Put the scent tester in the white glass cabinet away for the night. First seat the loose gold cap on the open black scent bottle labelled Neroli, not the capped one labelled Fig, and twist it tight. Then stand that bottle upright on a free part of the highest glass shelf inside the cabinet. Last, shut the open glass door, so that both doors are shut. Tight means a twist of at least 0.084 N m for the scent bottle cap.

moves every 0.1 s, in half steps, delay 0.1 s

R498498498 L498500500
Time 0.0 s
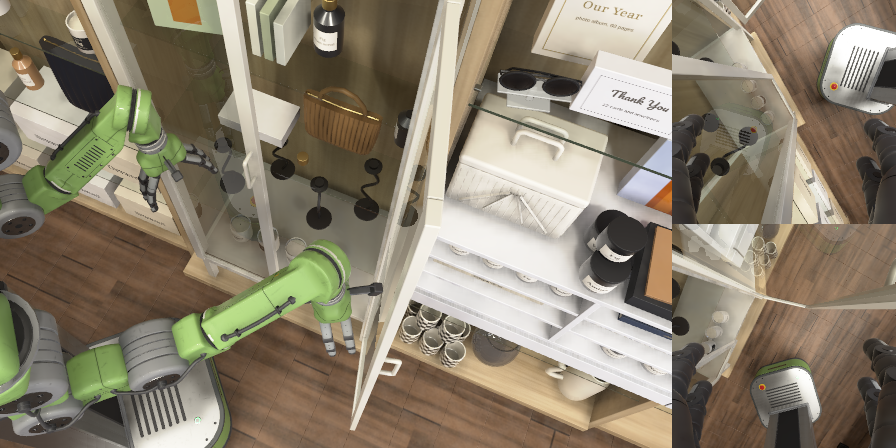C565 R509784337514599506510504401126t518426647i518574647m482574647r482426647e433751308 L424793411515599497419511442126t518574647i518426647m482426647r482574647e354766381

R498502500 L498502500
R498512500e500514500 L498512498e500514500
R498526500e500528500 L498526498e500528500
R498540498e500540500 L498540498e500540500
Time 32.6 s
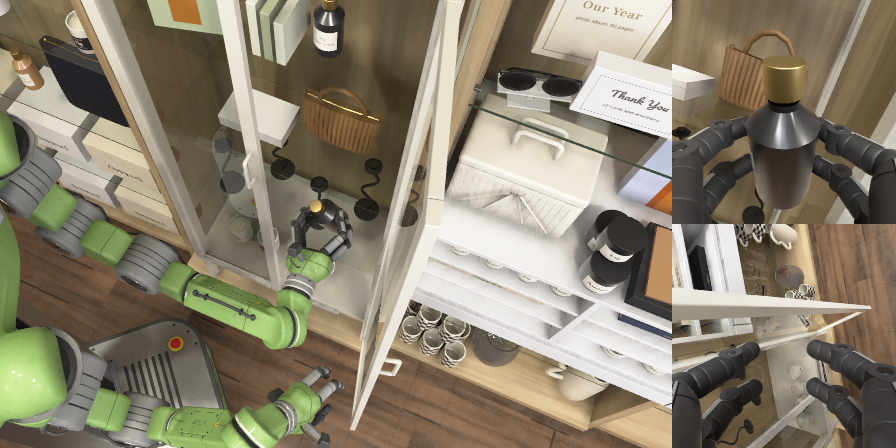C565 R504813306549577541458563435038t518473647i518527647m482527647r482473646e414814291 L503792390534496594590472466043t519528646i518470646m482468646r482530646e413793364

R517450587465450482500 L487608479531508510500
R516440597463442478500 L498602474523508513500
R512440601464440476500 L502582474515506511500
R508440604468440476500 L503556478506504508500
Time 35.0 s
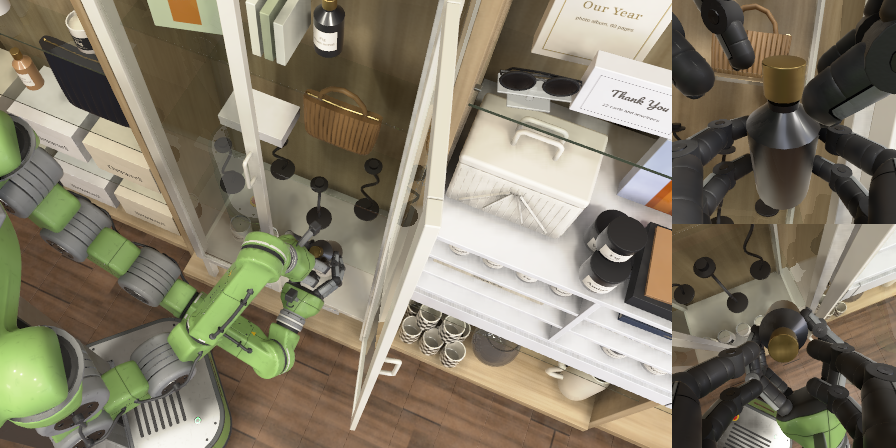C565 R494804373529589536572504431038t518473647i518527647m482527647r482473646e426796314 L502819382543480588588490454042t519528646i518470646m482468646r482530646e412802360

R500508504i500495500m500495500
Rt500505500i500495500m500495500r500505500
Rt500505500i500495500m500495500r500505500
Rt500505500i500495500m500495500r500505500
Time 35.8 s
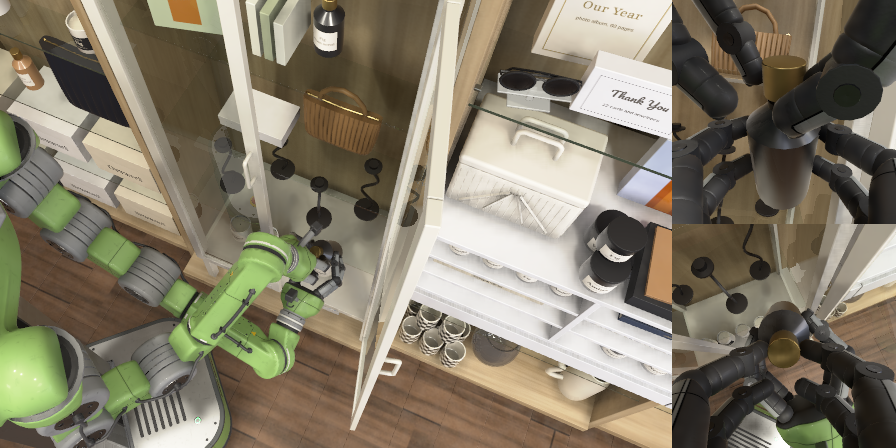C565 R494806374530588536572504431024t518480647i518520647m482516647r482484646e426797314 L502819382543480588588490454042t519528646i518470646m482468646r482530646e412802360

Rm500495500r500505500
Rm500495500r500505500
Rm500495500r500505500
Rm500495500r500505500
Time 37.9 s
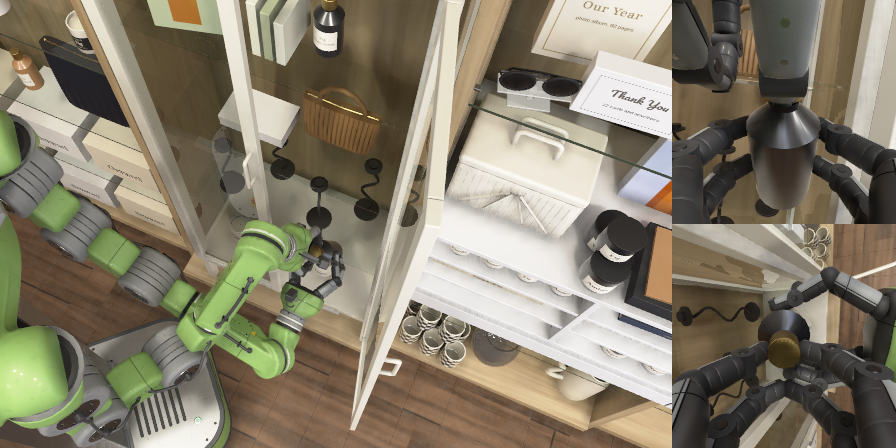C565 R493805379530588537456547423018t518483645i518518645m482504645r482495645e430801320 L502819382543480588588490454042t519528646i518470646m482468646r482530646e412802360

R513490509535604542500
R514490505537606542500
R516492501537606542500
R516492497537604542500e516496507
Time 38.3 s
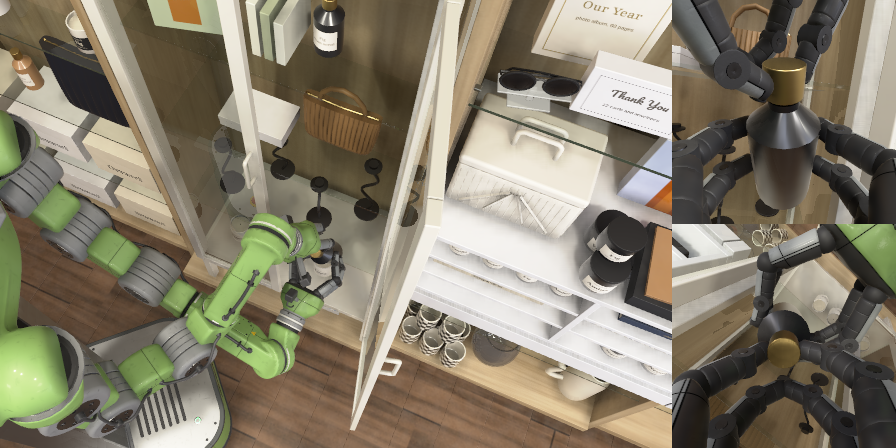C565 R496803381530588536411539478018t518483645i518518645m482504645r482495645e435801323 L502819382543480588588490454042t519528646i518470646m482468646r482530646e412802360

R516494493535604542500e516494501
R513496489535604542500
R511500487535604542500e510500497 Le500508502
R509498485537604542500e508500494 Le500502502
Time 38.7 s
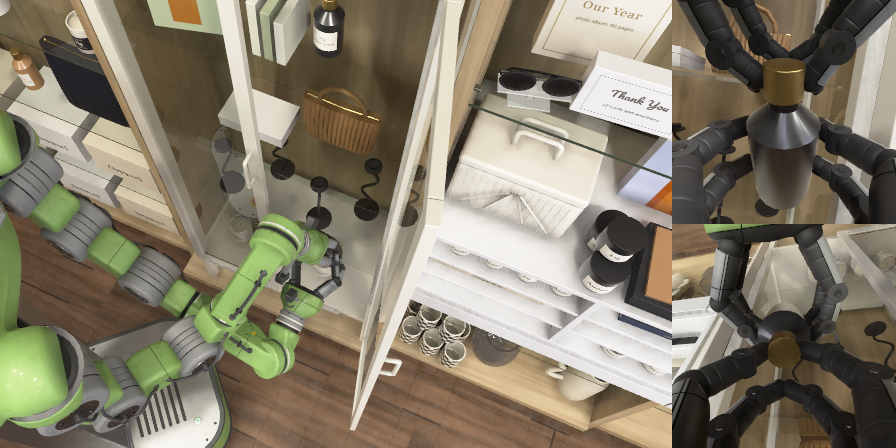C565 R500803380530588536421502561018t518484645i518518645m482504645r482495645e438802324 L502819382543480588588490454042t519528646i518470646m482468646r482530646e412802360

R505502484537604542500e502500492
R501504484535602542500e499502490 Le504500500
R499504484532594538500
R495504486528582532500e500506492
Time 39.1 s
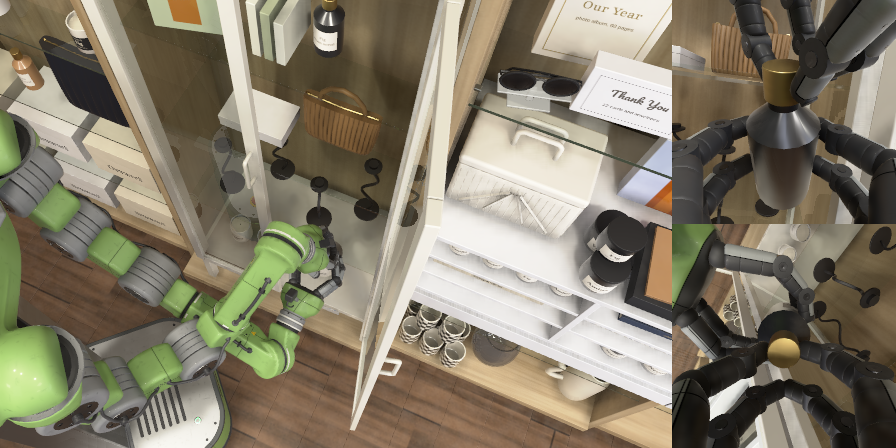C565 R502803377530588536485467593018t518483646i518518645m482504645r482495645e438802322 L502819382543480588588490454043t519528646i518470646m482468646r482530646e412802360

R496502492517552521500e498500494
R496500498507522510500 Le504500500
R496498500
hold
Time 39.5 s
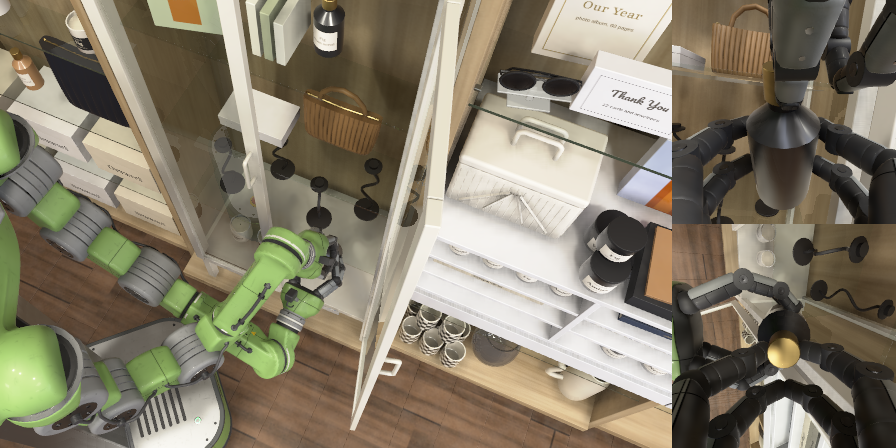C565 R502804375530588536528456585018t518483646i518518645m482504645r482495645e438803321 L502819382543480588588490454043t519528646i518470646m482468646r482530646e412802360

R498496500500500500500
R496498498504510504500
R496500496508522507500
R494500496509528511500
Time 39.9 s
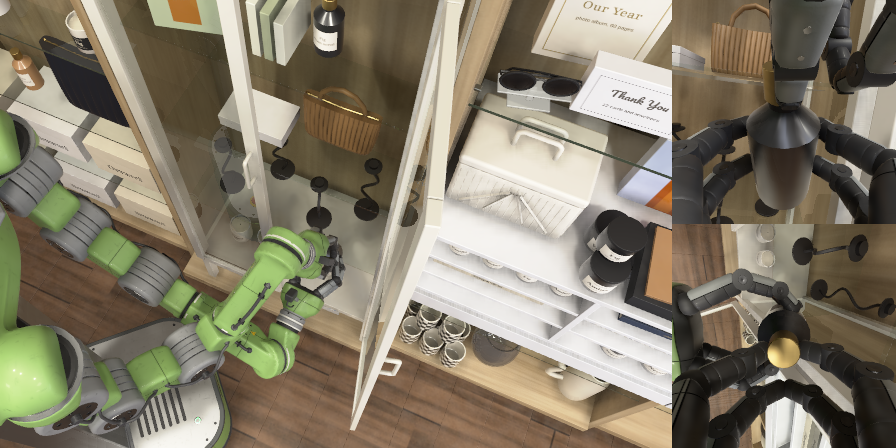C565 R502804375530588536529456585018t518483646i518518645m482504645r482495645e438803321 L502819382543481588588490454043t519528646i518470646m482468646r482530646e412803361

R494500496509530513500
R494500496511530513500e498500496
R494500496511530511500 Le504498500
R494500496511530511500
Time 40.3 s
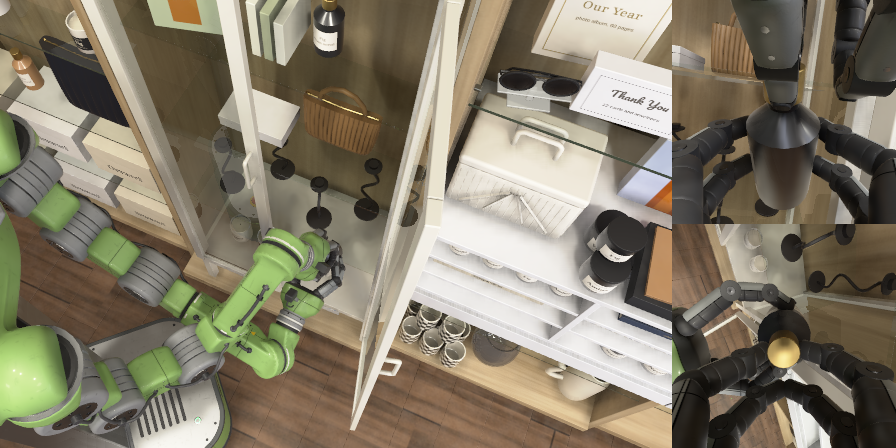C565 R501805374530588536550453573018t518483646i518518645m482504645r482495645e438804321 L502819382543481588588490454043t519528646i518470646m482468646r482530646e412803361

R492500498511530511500e498500496
R494498498511530511500e494494494 Le506502498
R492498498509528511500
R498498500498496498500 L496498500500500500500e502498500
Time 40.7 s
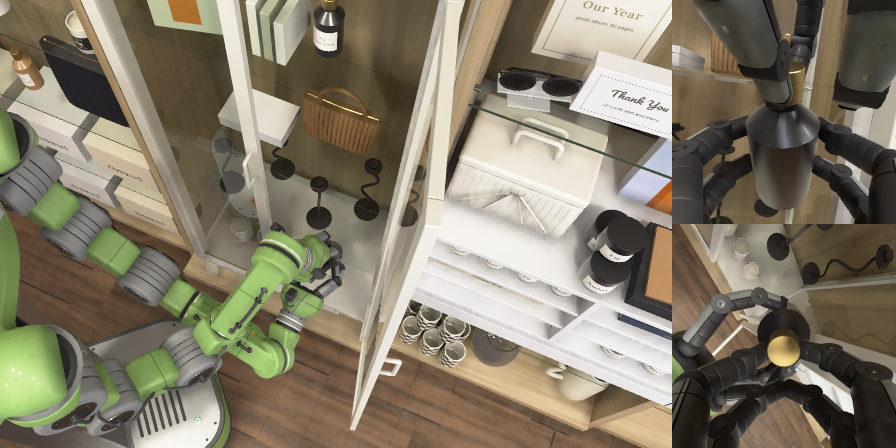C565 R501805373530588536568453557017t517484645i518517645m482504645r482495645e436804320 L502819382543481588588490454043t519528646i518470646m482468646r482530646e412803361

hold
R498496502
L498498500t499469488i501547476m501548476r501455479
Li501547476m501548476r501455479
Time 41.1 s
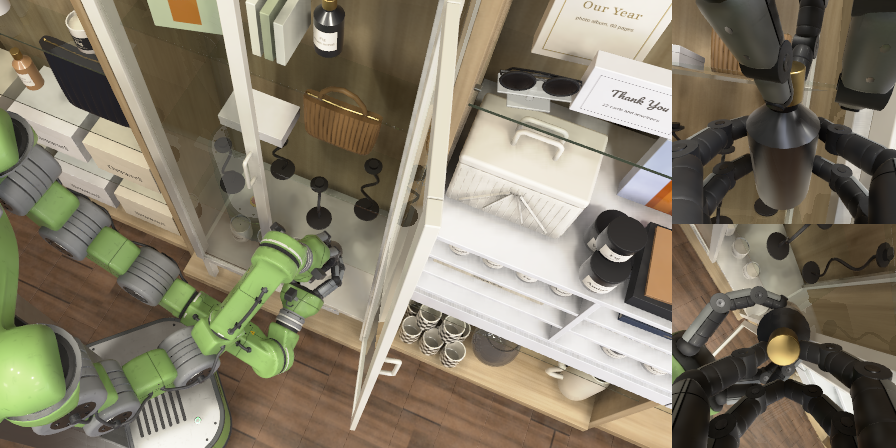C565 R501805373530588536567453558017t518484645i518516645m482504645r482495645e436803319 L502819382544481588588490454043t519528646i518470646m482468646r482530646e411802361

R496496500502502500500 Li501547476m501548476r501455479
R494498500504510504500 Li501547476m501548476r501455479
R494500500509520509500 Li501547476m501548476r501455479
R492500498511528511500 Li501547476m501548476r501455479
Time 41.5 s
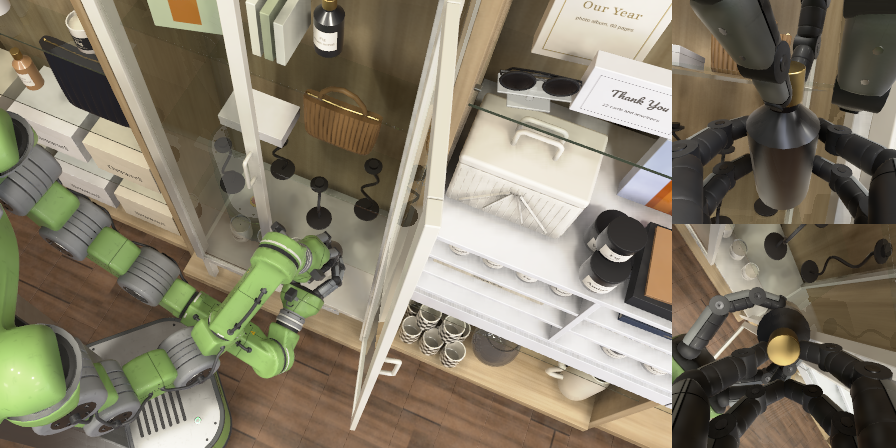C565 R501805373531588536570454554017t518484645i518517645m482504645r482495645e436804319 L502819382544481588588489454043t518528646i518470646m482468646r482530646e411802361

R492500498511530511500 Li501547476m501548476r501455479
R498498502498494498500 L496498500500500500500
hold
Ri499459473
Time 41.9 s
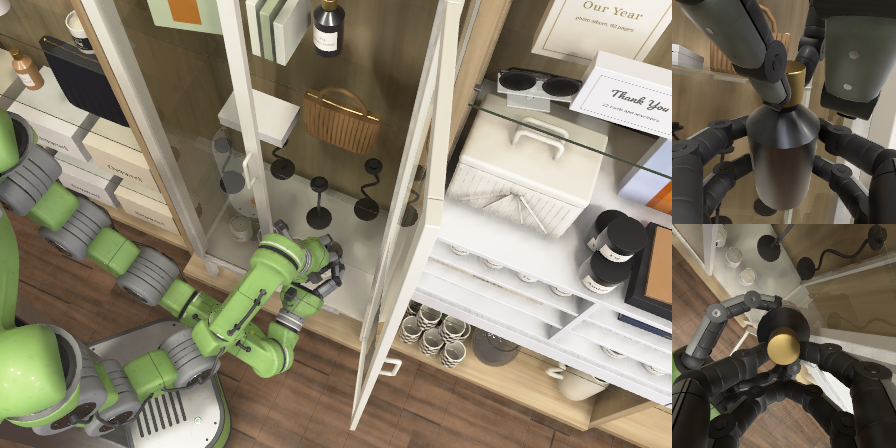C565 R501806373530588536574454549016t518484645i518516645m482504645r482495645e436804319 L502819382544481588588489453043t518528646i518470646m482468646r482530646e411803361

Ri499459473
Ri499459473
Rt501521490i499469484m500470481r500529481
Rt500506498i500490497m500490496r500510496
Rt500499500i500501500m500501500r500499500
Rt500499500i500501500r500499500
Rt500499499i500502499m500501499r500499499 L498496500
Rt500499499i500502499m500501499r500499499
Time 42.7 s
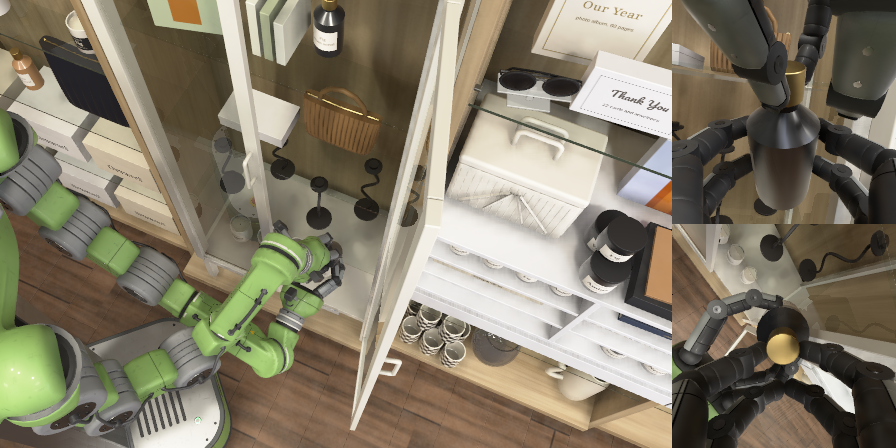C565 R501805373530588536574454550021t518481646i518518646m482507646r482493645e436804319 L502819382544481588588489454043t518528646i518470646m482468646r482530646e411803361

Rt500494500i500506500m500508500r500492500
Rt500491501i500509501m500516501r500485501
Rr500485501
Rt500497501i500503501m500511501r500489501
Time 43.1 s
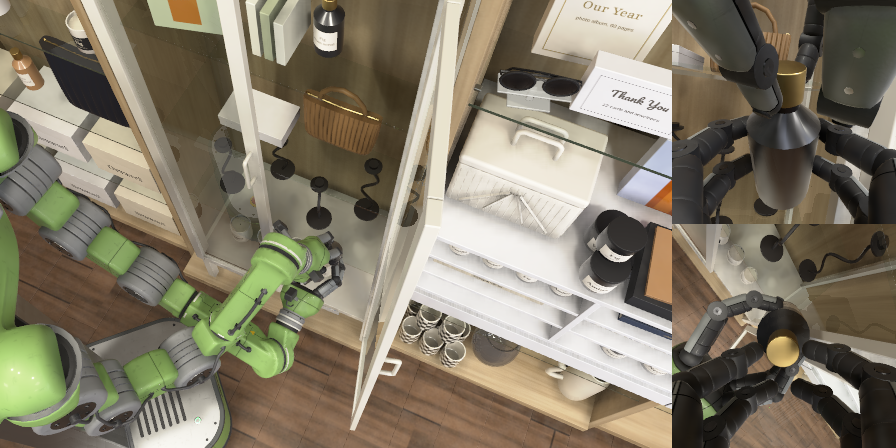C565 R501805373530588536574454550031t518476646i518523646m482513646r482487645e436804319 L502819382544481588588490454043t518529646i518470646m482468646r482530646e411803361

R496496498t501498501i500502501m500508501r500492501
R494488496t501501500i500500501m500505500
R491478491
R491466481e497472490 Le502500500
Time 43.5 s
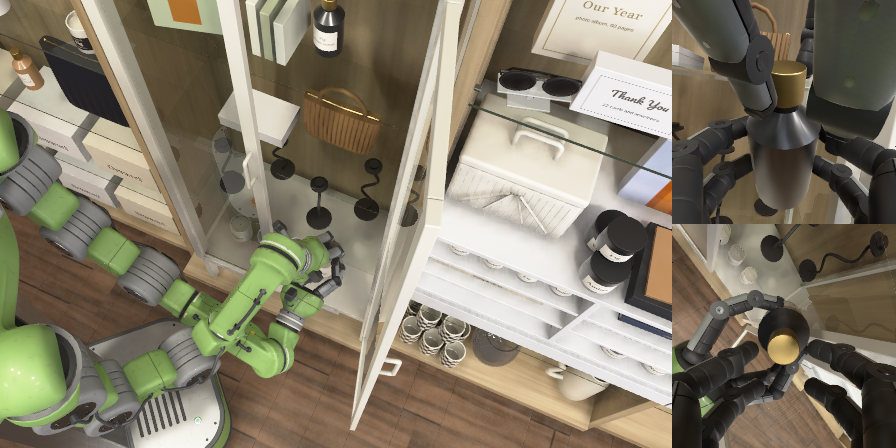C565 R500804372530588536574454550039t519472647i518528647m482526647r482474647e436804319 L502819382544481588588490454043t518529646i518470646m482468646r482530646e411803361

R494460466500498500500t500504500i500496500m500496500r500504500
R509464445500494502500t500505500i500494499r500505500
R523480424502490504500t500505500i500494499m500495500r500505500
R534494406502486502500t500505500i500494500m500495500r500505500
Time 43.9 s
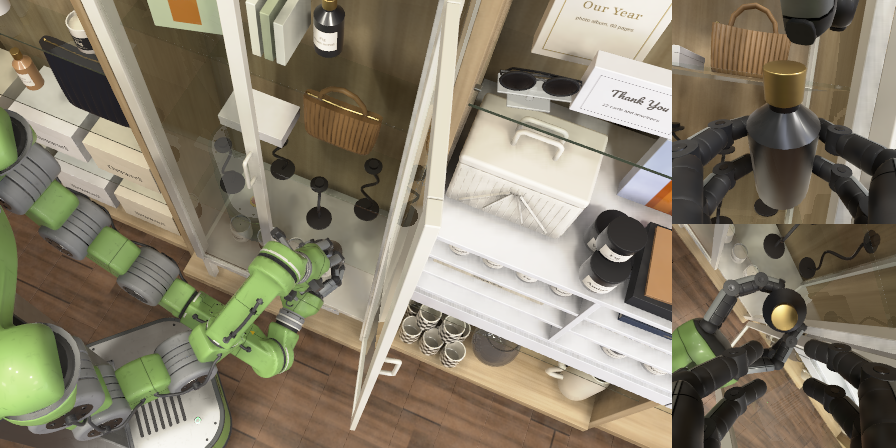C565 R501797364529588537573455552031t519477647i518524647m482523647r482477647e436798316 L502819382544481588588490454043t518529646i518470646m482468646r482530646e411803361

R534506396502486498500t500505500i500495500m500495500r500505500
R527514390502486494500t500505500i500496500m500495500r500505500 L498494500
R515520391501484490500t500505500i500495500m500495500r500505500 L500486500
R503526392501484488500t500505500i500495500m500495500r500505500 L506464500496498498500
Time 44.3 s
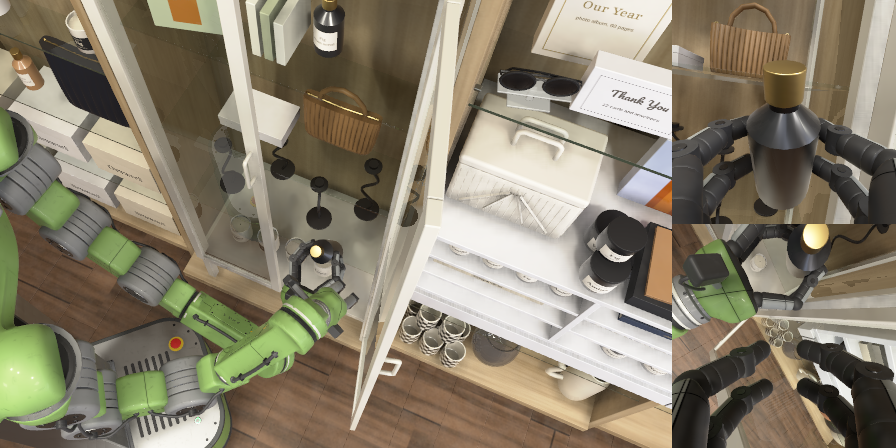C565 R508799342526587542566452558019t519483647i518518647m482518647r482483647e438798305 L503819382544481588588490454043t518529646i518470646m482468646r482530646e411803361

R497530390501484484500t500505500i500495500m500495500r500505500 L512442501492496498500
R491536392499484484500t500505500i500495500m500495500r500505500 L516416501490494497500
R489540394497484482500t500505500i500495500m500495500r500505500 L518400501490494497500
R494546398495484484500t500505500i500495500m500495500r500505500 L518388501488494497500
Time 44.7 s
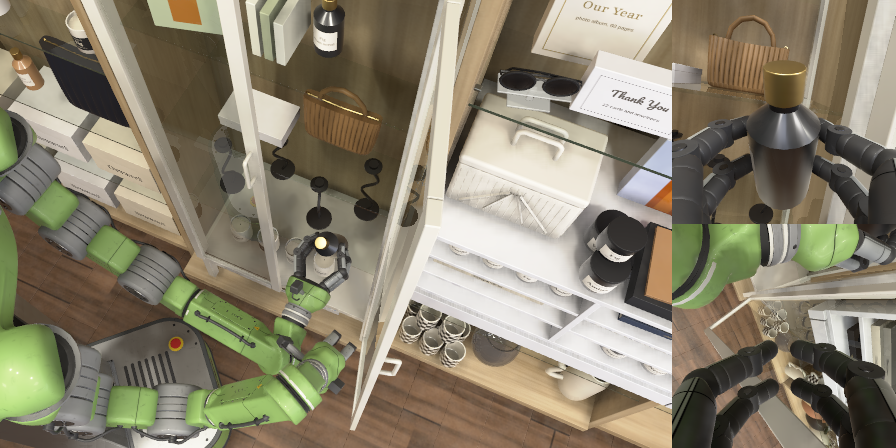C565 R508805323530584546555445563009t519488647i518513647m482513647r482487647e433804294 L505809382542484590589487456042t518528646i518470646m482468646r482530646e412800361

R504550402495484488500t500505500i500495500m500495500r500505500 L516386503488494499500
R523552410496484494500t500505500i500495500m500495500r500505500 L512386505490496499500
R543552419498486502500i500495500m500495500r500504500 L508388505490500499500
R566550434498484508500t500509496i500487494m500487494r500513494 L506388506492502500500
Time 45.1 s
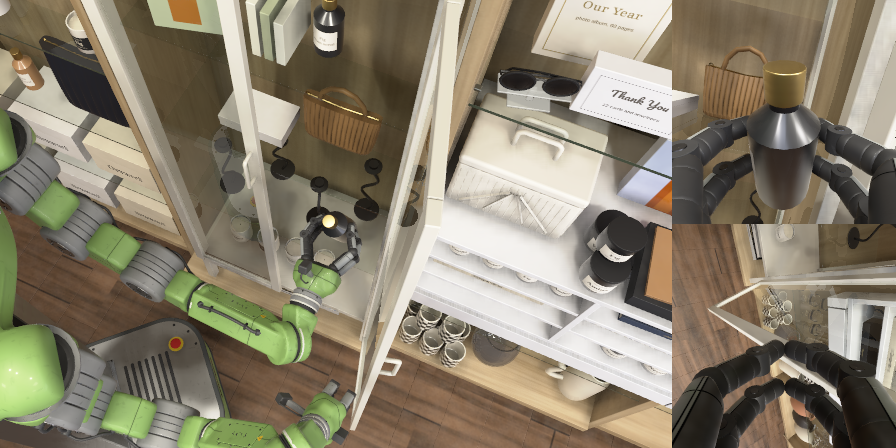C565 R511816300530582549541443571000t519494647i518508647m482508647r482493647e429808287 L509784382538492592590482461042t518528646i518470646m482468646r482530646e416792360

R583544449497482514500t499520489i500471483m500472483r500529483 L502386508492502500500
R592534468495480516500t499514493i500480490m500481490r500520490 L500386508494502500500
R591528488493476516500t500506497i500491496m500492496r500509496e567464486 L497386508494502502500e512444497
R579522509491470513500t500502499i500495498m500496498r500504498 L495386510496504504500e510442497
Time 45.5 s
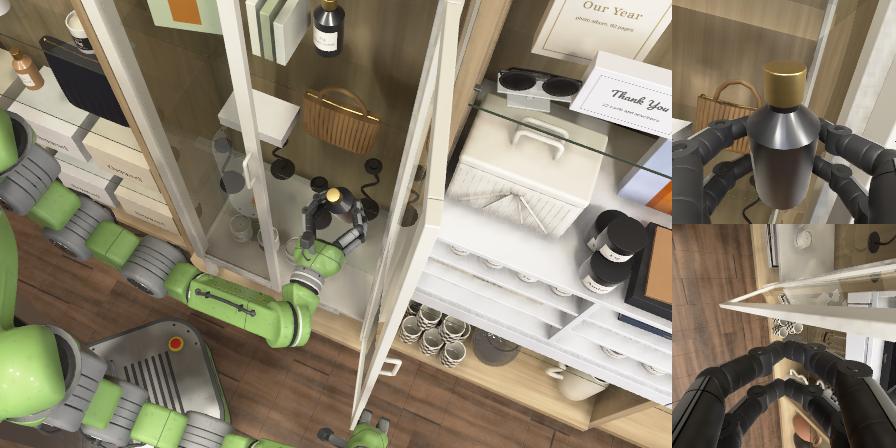C565 R526825291517584551537447576000t518496646i518506646m482505646r482495646e447800280 L510764383539497592590480461042t518528646i518470646m482468646r482530646e418784359

R564520526491464511500i500495498m500497498 L491384513494506502500
R547516539490462505500i500495498 L491384513492506502500
R531524546490462499500t500503498i500496498r500504498 L489388513490508505500
R523524551490462495500 L487386513490510507500
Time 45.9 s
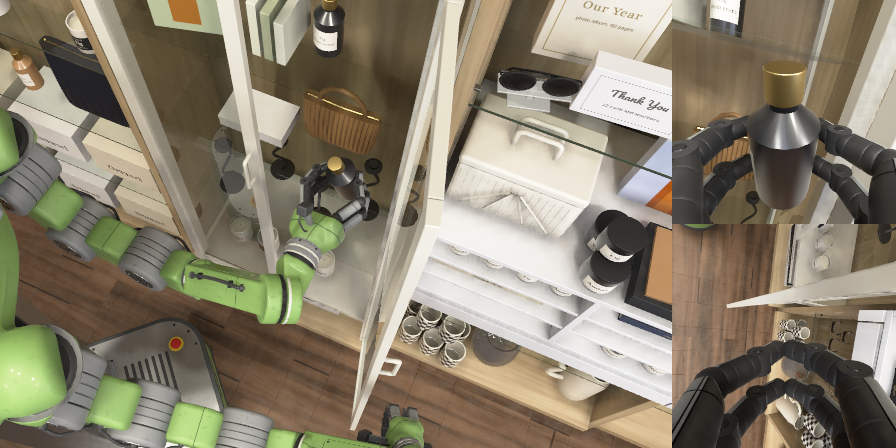C565 R540831294498587549521453586000t518494647i518507647m482507646r482494647e466786280 L510741385542502591589481459042t518528646i518470646m482468646r482530646e420773359

R515526553492464493500r500504498 L487386515489512509500
R509526556494464492500 L487388519487516513500
R505524550494468494500 L488392525487520515500
R502516538496476494500t500503499 L488404535489526517500
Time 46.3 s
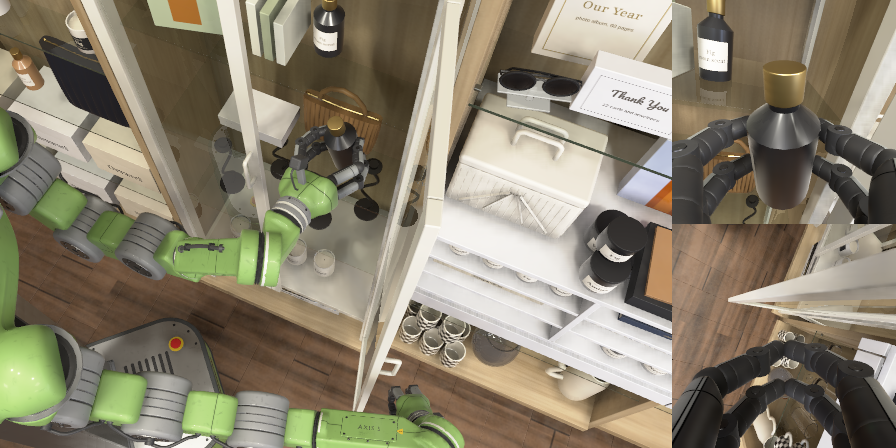C565 R544837306487590541493457590000t519494646i518507647m482507646r482494646e473779286 L508716389551515585586484452042t518529646i518470646m482468646r482530646e423759359

R500510526498484496500r500504498 L489418545493528516500
Rm500496498 L493442557497530518500
R496498504500496498500t500502498 L500464566503528518500
Ri500496498 L510484569505524516500
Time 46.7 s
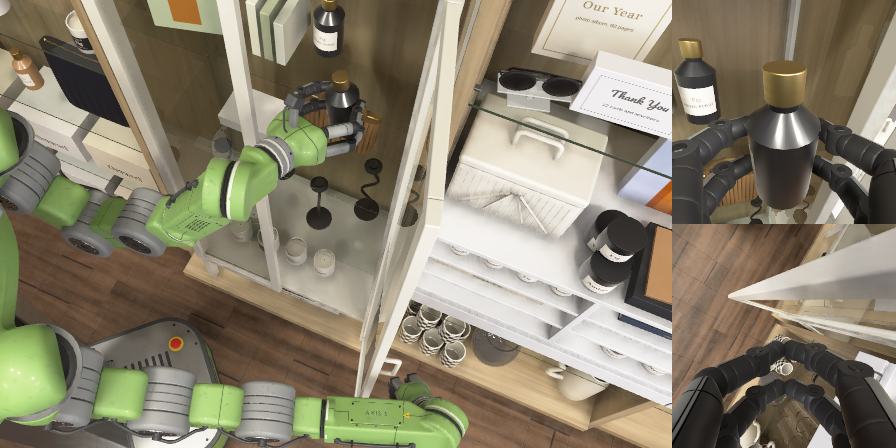C565 R544840310485591539483459590000t519494646i518507647m482507646r482494646e476776290 L508702398563526573577493436042t518529646i518470646m482468646r482530646e423747365

L522498567507518512500
L534506560504512506500
Rt500503499 L539512552502506502500
L535514540
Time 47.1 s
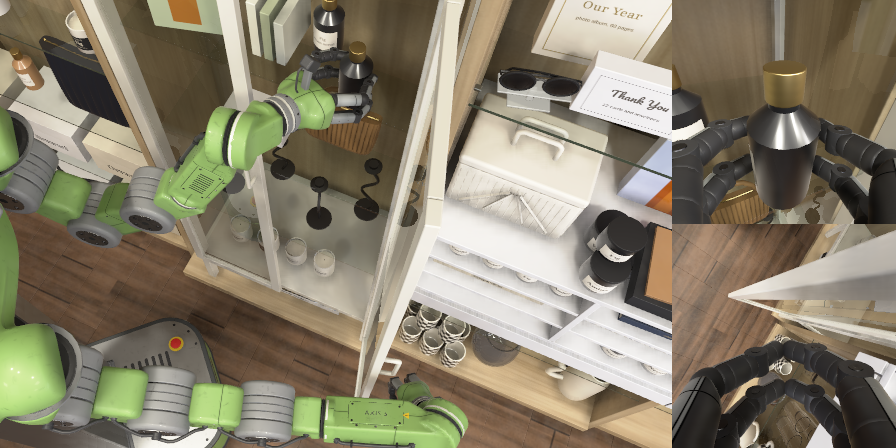C565 R545840310485591539482459589000t519493646i518506646m482507646r482494646e476776290 L514701411569528566569500428042t518529646i518470646m482468646r482530646e425746375

R494496500r500503498 L526516530
Rm500497498 L513514517
L502510508
Rm500497499 L496502504
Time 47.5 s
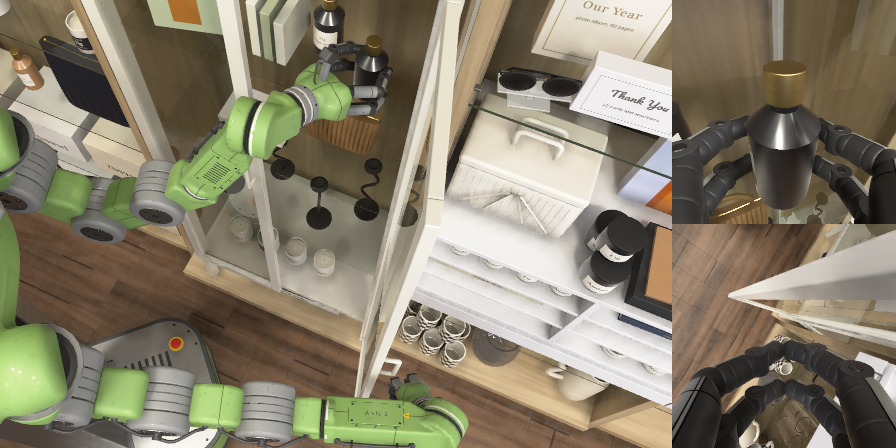C565 R545840310485591539482459589000t519494646i518506646m482507646r482494646e476776290 L519705416569528566569501427042t518529646i518470646m482468646r482530646e427747379

hold
hold
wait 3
R492496500t500502499
Ri500497499
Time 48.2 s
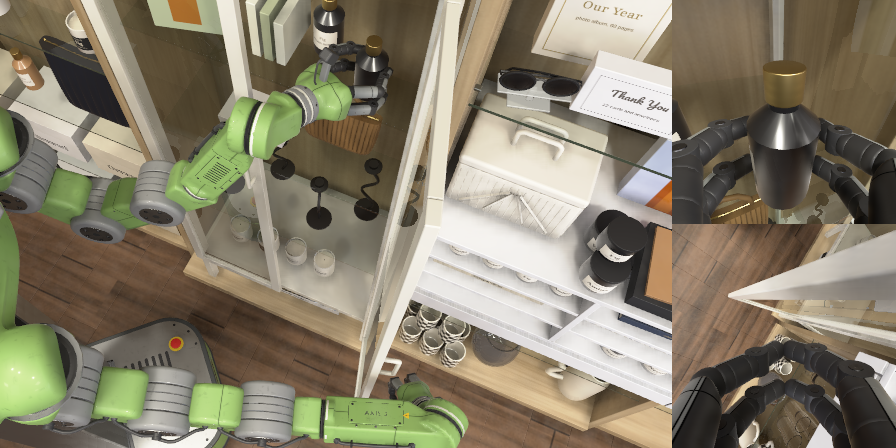C565 R544840310485591539482459589000t519494646i518506646m482507646r482494646e476776290 L519705416569528566569500427042t518529646i518470646m482468646r482530646e427748380

hold
hold
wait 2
L496502502
L496506500
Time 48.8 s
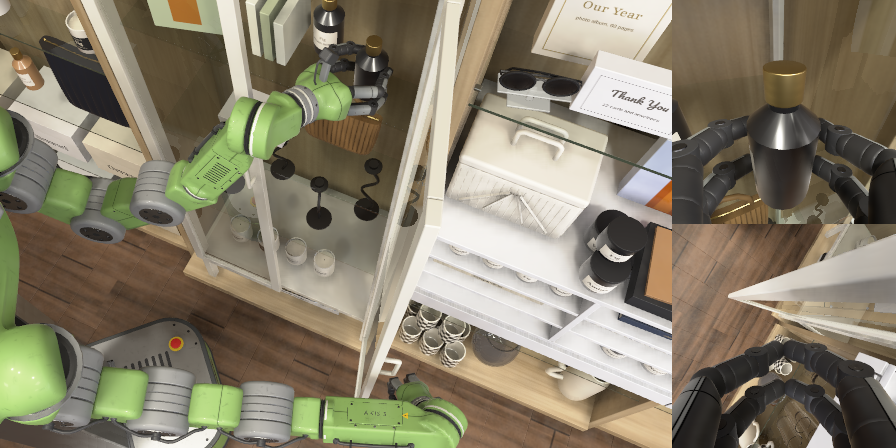C565 R544840310485591539482459589000t519493646i518507646m482507646r482494646e476777290 L519705416569528566569500427042t518529646i518470646m482468646r482530646e427748380

L496508500
L496506500
L494506502
L496510502
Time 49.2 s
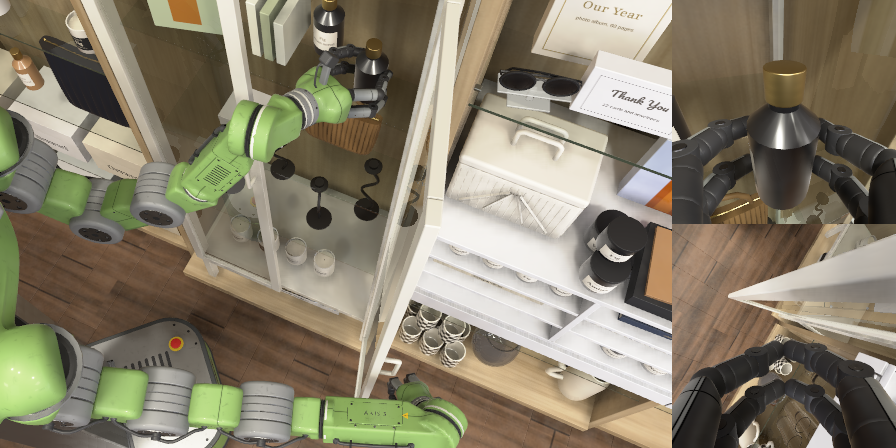C565 R544840310485591539482459589000t519493646i518507646m482507646r482494646e476777290 L519707416570528566569500427043t518529646i518470646m482468646r482530646e427749380

L496512502
Rt500503499r500504499 L498498502
hold
hold
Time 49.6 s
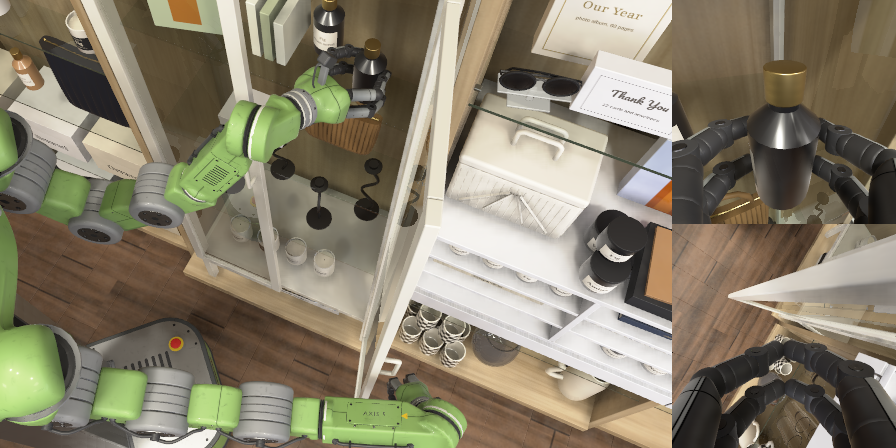C565 R544840310485591539482459589000t519493646i518507646m482507646r482494646e476777290 L519707416570528566569500427043t518529646i518470646m482468646r482530646e427749380

hold
Ri500497498
hold
Lt500481494i500531488m500532489r500471490
Lt500497499i500506499m500506499r500495499
Rt500502499 Lt500501500i500499500m500499500r500501500
Lt500501500i500499500m500499500r500501500
Lt500501500i500499500m500499500r500501500
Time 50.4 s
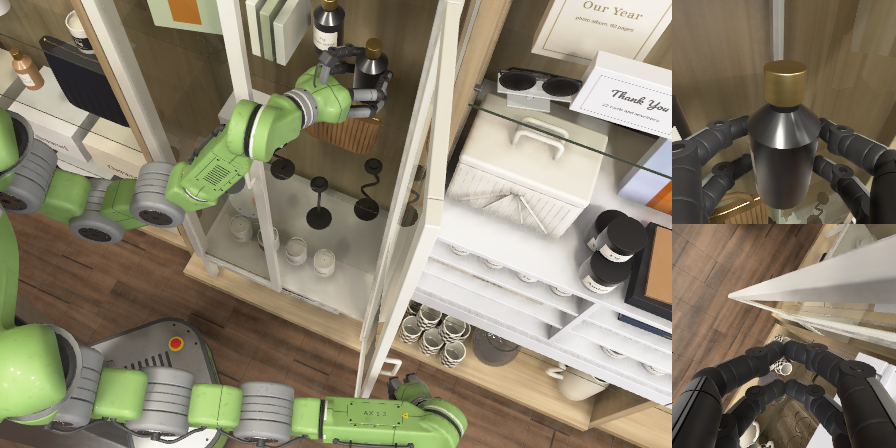C565 R544840310485591539482459589000t519494646i518507646m482507646r482494646e476777290 L519707416569528566569500427048t518531646i518468646m482466646r482532646e427749380

Lt500502500i500498500m500498500r500502500
Lt500507500i500493500m500494500r500507500
Lt500508500i500493500m500493500r500507500
Lt500506500i500495500m500496500r500505500
Lm500499500
L496498500t500504500i500496500m500497500r500504500
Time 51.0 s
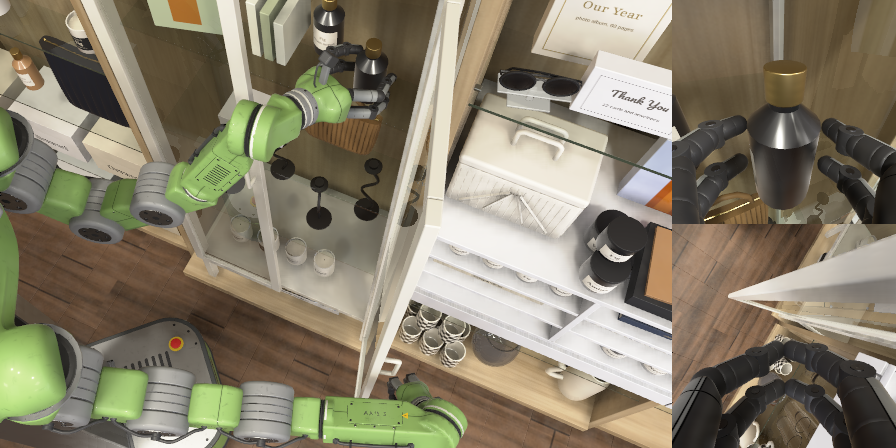C565 R544840310485591539482459589000t519494646i518507646m482507646r482494646e476777290 L519707416569528566569500427062t518539646i518461646m482460646r482539646e427749380

L494498498
L486498493
L475496484
Ri500496499 L464494472
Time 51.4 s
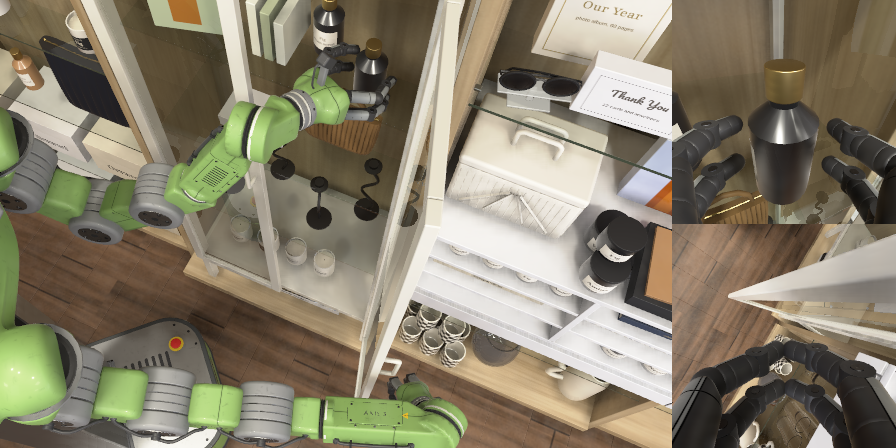C565 R544840310485591539482459589000t519494646i518507646m482507646r482494646e476777290 L518707415570528566569500427069t518543646i518458646m482458646r482542646e427749379

L449490461
L437492454502498500500
L423492451504494498500
L411496453504490494500
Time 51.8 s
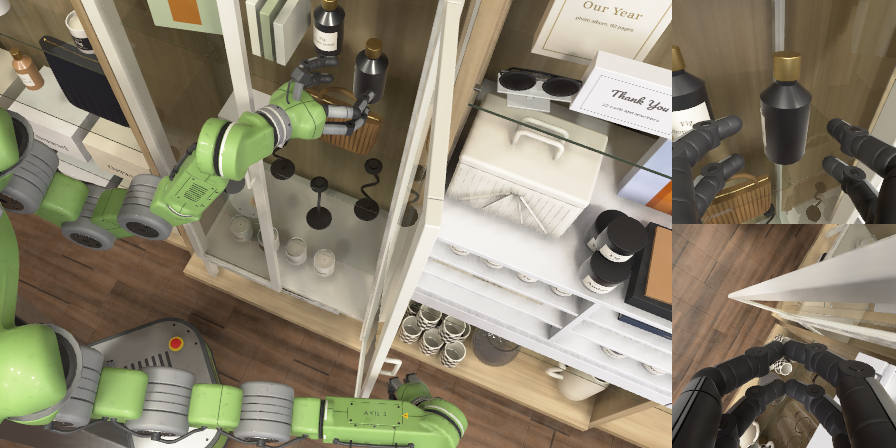C565 R544840310485591539482459589000t519494646i518507646m482507646r482494646e476777290 L508705406570527567569501428069t518543646i518457646m482457646r482542646e422751375

L401506458505486492500
Re502494500 L412512467504486494500e468544466
L447510483502492496500e487526479
L482504497500496500500e500508492
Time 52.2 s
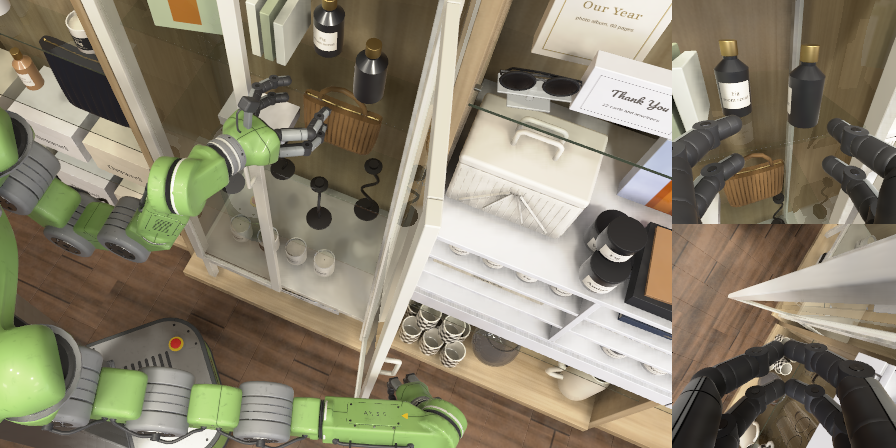C565 R544839310485591539482459589000t519494646i518507646m482507646r482494646e476776290 L490706398566521572574499433069t518543646i518457646m482457646r482542646e414759367

Le504496498
hold
R492498500 L482506497500498498500
R484496501e498502500 L441520488502492496500e483542483
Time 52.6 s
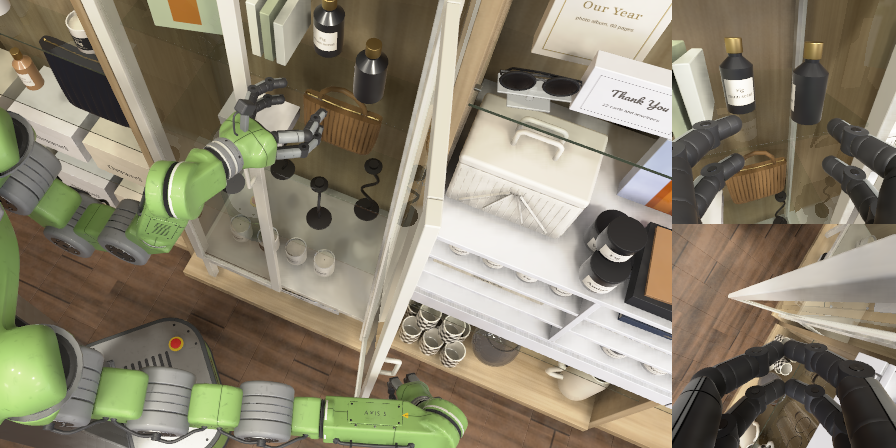C565 R544840310485591539482459589000t519494646i518507646m482507646r482494646e476776290 L490707398565521573575500434069t518543646i518457646m482457646r482542646e413760366

R468496506500498498500 L407536484502488494500e470564476
R449498511502496496500 L393546491502484494500e463570478
R427504519504490494500 L396550502500482496500
R414506527505482492500 L399554518498480498500
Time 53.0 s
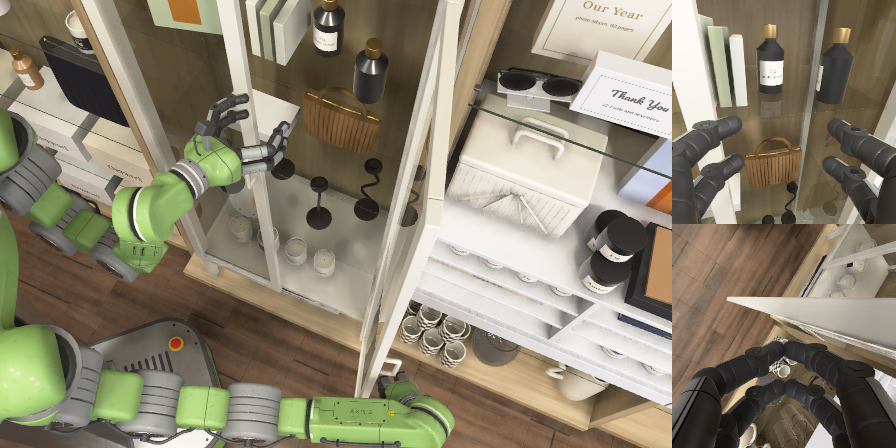C565 R539840311486591539481459589000t519494646i518507646m482507646r482494646e470782291 L475713395561518577579498438069t518543646i518457646m482457646r482543646e407771363

R402510538507474490500 L404556528496478500500e460556504
R399510546509470485500 L404558532496478500500e464556508
R401510556509468483500 L406556530496478502500
R408508564509468481500 L408554530498478504500
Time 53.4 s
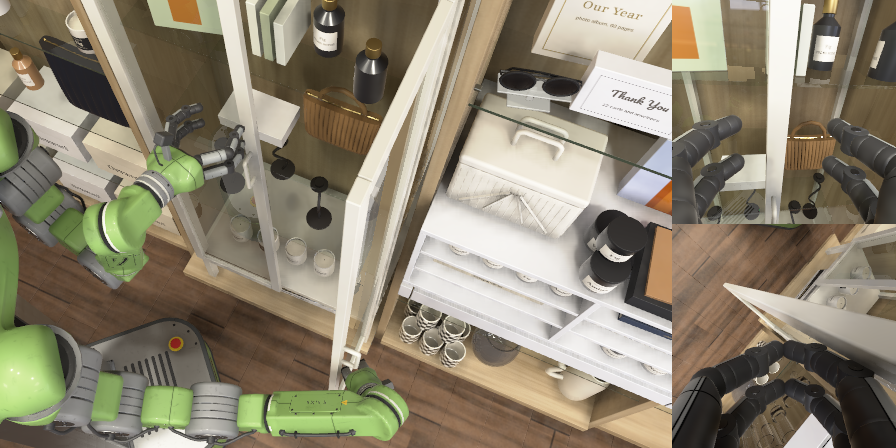C565 R518841318488590541461458582000t519493646i518506646m482507646r482494646e452796293 L453726400550518585587495450069t518543646i518457646m482457646r482543646e398784364

R410508568509470481500 L420546527498480504500
R408508566509472481500 L439536520498486504500
R408508564507474480500 L463522512498490502500
R410506562505474480500i500497498 L480510507
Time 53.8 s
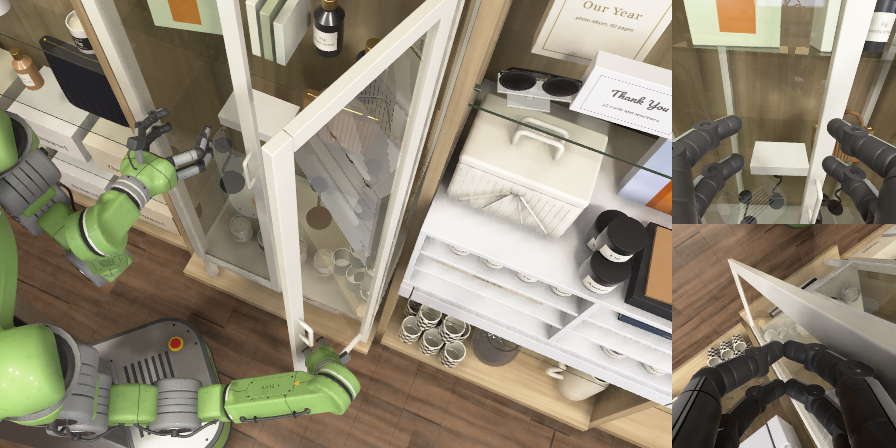C565 R502843330492589544442460571000t519493646i518506646m482507646r482494646e432805297 L439734404541519589591497459069t518543646i518457646m482457646r482543646e388792367

R416504565505476480500
R428504575505476478500
R439504586503476476500i500497499
R444504596500476474500
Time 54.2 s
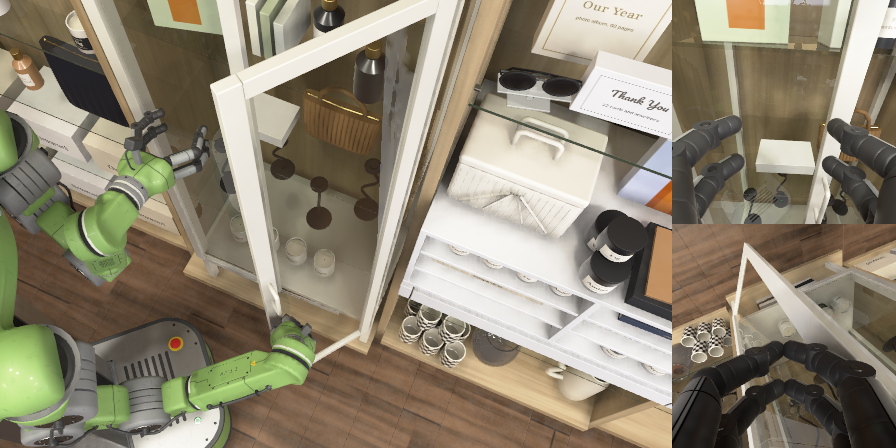C565 R484844346499589546423470557000t519494646i518507646m482507646r482494646e415812298 L437735405539520590592497461069t518543646i518457646m482457646r482543646e387793368

R452500599500478472500
R458500601498480474500
R470500598496480474500
R484498595496482474500
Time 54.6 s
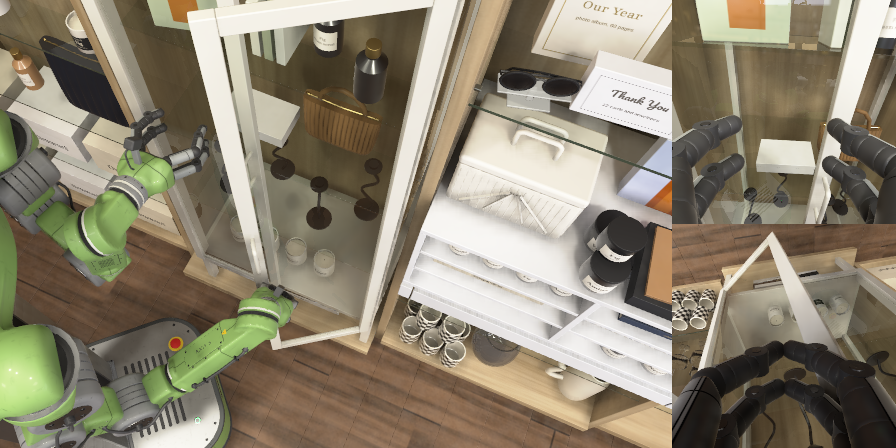C565 R476845363508589545412485546000t519494646i518507646m482507646r482494646e408815299 L437735405539520590592497461069t518543646i518457646m482457646r482543646e387793368

R491498589495484476500
R493498579495488480500
R490498569493490482500
R490498561493490484500
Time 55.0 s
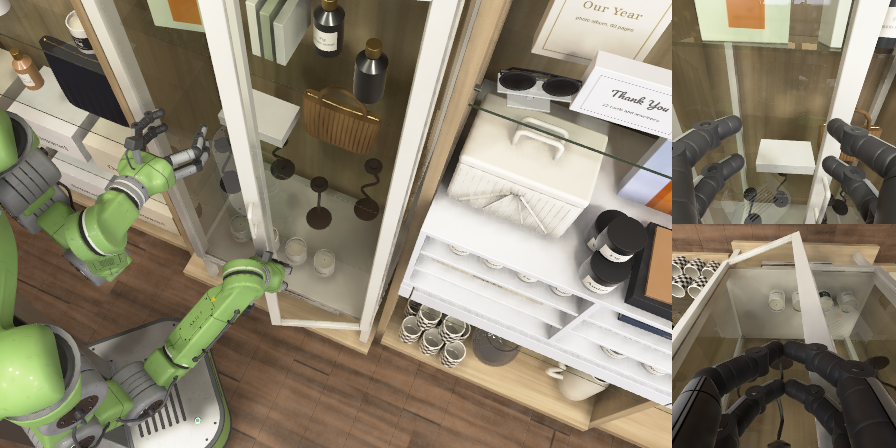C565 R473845381517589543406501535000t519494646i518507646m482507646r482494646e410816304 L437735405539520590592497461069t518543646i518457646m482457646r482543646e387793368

R491496555493492486500
R493496549495492488500
R495498542495494490500
R494498536495494490500
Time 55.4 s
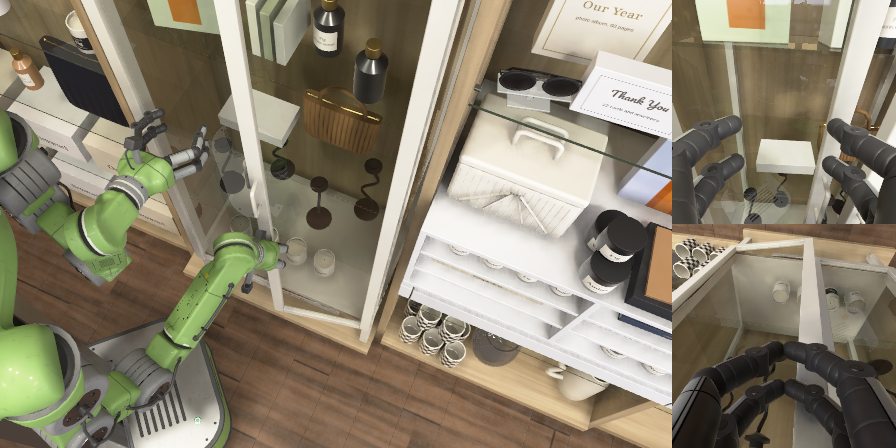C565 R472844393523589540405512529000t519494646i518507646m482507646r482494646e412815311 L437735405539520590592497461069t518543646i518457646m482457646r482543646e387793368

R496498530496496492500
R500498526496496494500
R501496522496496494500
R503498516
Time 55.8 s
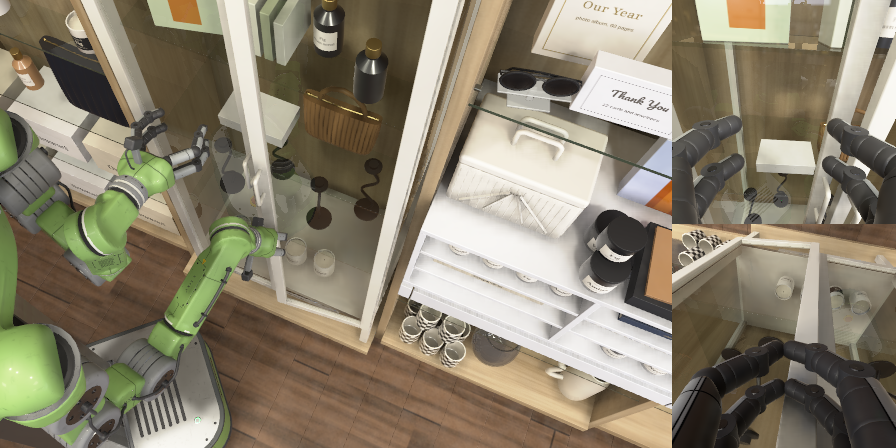C565 R471844400527589537405519525000t519494646i518507646m482507646r482494646e414813315 L437735405539520590592497461069t518543646i518457646m482457646r482543646e387793368

R503498510
R500498502500500498500t500503499
hold
Rr500503498
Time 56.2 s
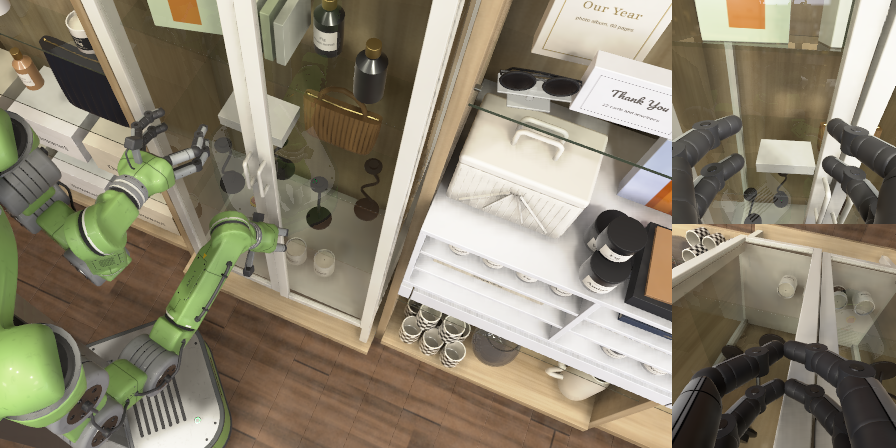C565 R472844402528589536405520524000t519494646i518507646m482507646r482494646e415813318 L437735406539520590592497461069t518543646i518457646m482457646r482543646e387793368

hold
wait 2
R502500500 L500500496
R502502498
hold
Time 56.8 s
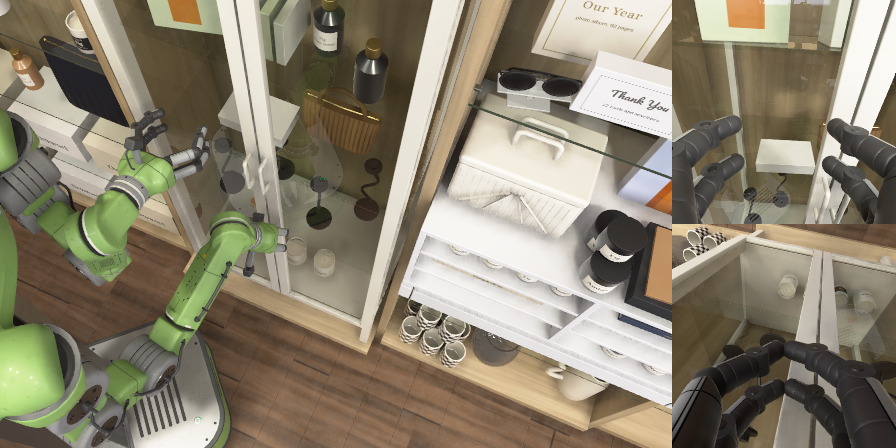C565 R472844402529589536405521524000t519494646i518507646m482507646r482494646e415813317 L437735405539520590592497461069t518543646i518457646m482457646r482543646e387793368

hold
hold
R494498492t500501499i500497499m500498499r500503499
R491498483t500493500i500505500m500506500r500495500
R484498467t500482501i500517501m500518501r500482501
